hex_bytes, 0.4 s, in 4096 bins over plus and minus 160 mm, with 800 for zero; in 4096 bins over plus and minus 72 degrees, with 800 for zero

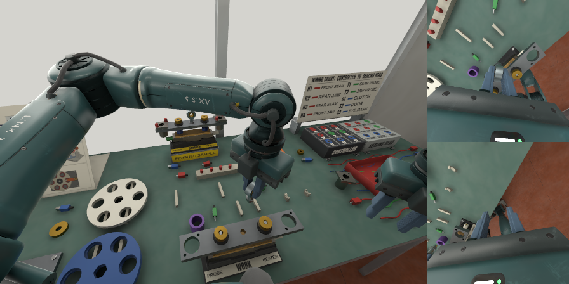R 346 321 177, 0 100 1, 82 1 -58, 39. L 88 315 242, 0 100 1, 66 1 -75, 16. Base. Camera 483, 0 60 80, 100 0 0

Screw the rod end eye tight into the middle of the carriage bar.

800800800800800800A5C6E292883D807806A7DFF3800800800
